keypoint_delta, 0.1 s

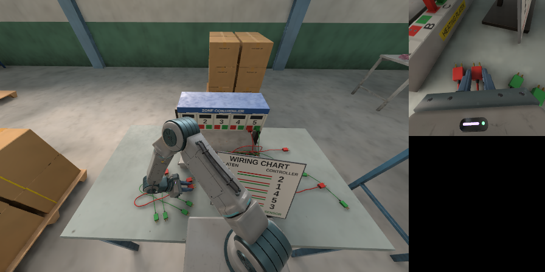R -85 749 346, 73 65 23, 30 0 -95, 24. Base. Camera 766, 0 70 71, 100 0 0

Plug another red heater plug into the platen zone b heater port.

R500494500507499478493499524 B500500500
